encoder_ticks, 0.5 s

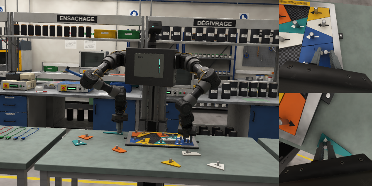R joints 72 14 -128 127 -64 -39 -34, 269 -162 20, 0 0 -100, 81 -59 0, 12. L joints 78 32 -126 88 -69 20 141, 348 324 31, -59 3 -81, 5 100 0, 28. Torso joints 894. Base. Camera 2239 487 581, -96 -25 -14, -26 97 4
2869,2209,592,3488,1315,1610,1656,12,2935,2409,614,3047,1260,2274,3650,28,894,0,0,2048

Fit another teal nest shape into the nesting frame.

2940,2178,600,3567,1282,1650,1787,0,2981,2434,629,3105,1231,2283,3672,28,893,0,0,2048
